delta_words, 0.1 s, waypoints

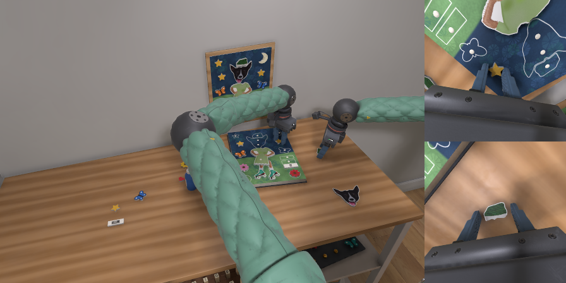R 390 820 925, -22 97 11, 42 0 91, 59. L 230 803 985, 0 100 0, -66 0 75, 28. Base. Camera 835, -4 63 78, 100 7 0

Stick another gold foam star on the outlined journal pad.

R right 0 tipaway 0 close 19 L down 1 tipaway 0 open 11 B500500500
